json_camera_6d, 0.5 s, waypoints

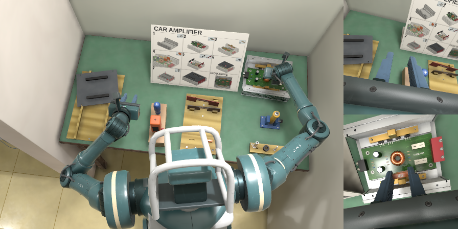R 469 -173 1600, 7 2 100, 99 16 -7, 28. L -165 -68 1361, 13 -55 83, 99 13 -7, 30. Base. Camera 1539, -2 -35 -93
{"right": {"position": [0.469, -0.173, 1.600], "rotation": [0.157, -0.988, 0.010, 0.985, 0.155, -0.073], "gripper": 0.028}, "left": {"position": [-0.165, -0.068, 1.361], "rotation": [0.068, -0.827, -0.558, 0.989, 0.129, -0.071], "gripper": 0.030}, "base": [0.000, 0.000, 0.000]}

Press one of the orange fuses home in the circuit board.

{"right": {"position": [0.527, -0.203, 1.640], "rotation": [0.162, -0.987, 0.009, 0.983, 0.161, -0.084], "gripper": 0.000}, "left": {"position": [-0.165, -0.069, 1.361], "rotation": [0.068, -0.827, -0.558, 0.989, 0.129, -0.071], "gripper": 0.030}, "base": [-0.001, 0.000, 0.001]}
